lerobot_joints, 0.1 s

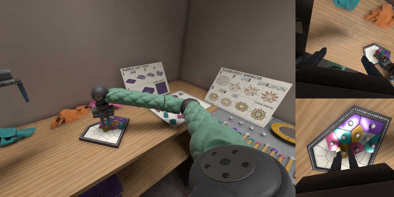R joints 55 57 -53 114 -105 103 85, 700 -337 41, 0 0 -100, -59 -81 0, 20. L joints 105 25 -89 93 -77 96 -112, 788 -9 294, 0 0 -100, 0 -100 0, 110. Torso joints 547. Base. Camera 125 -70 552, 59 -64 -49, -74 -68 1
{"right_j1.pos": 54.9, "right_j2.pos": 57.1, "right_j3.pos": -52.7, "right_j4.pos": 114.0, "right_j5.pos": -104.7, "right_j6.pos": 103.0, "right_j7.pos": 85.1, "right_grip.pos": 19, "left_j1.pos": 104.8, "left_j2.pos": 25.2, "left_j3.pos": -89.2, "left_j4.pos": 92.5, "left_j5.pos": -76.7, "left_j6.pos": 96.3, "left_j7.pos": -111.9, "left_grip.pos": 100, "t1.pos": 546.8, "forward.pos": 0.0, "left.pos": 0.0, "turn_left.pos": 0.0}

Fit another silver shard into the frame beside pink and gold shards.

{"right_j1.pos": 55.0, "right_j2.pos": 59.5, "right_j3.pos": -51.4, "right_j4.pos": 114.0, "right_j5.pos": -103.0, "right_j6.pos": 103.1, "right_j7.pos": 83.9, "right_grip.pos": 19, "left_j1.pos": 104.8, "left_j2.pos": 25.2, "left_j3.pos": -89.2, "left_j4.pos": 92.5, "left_j5.pos": -76.7, "left_j6.pos": 96.3, "left_j7.pos": -111.8, "left_grip.pos": 100, "t1.pos": 546.8, "forward.pos": 0.0, "left.pos": 0.0, "turn_left.pos": 0.0}
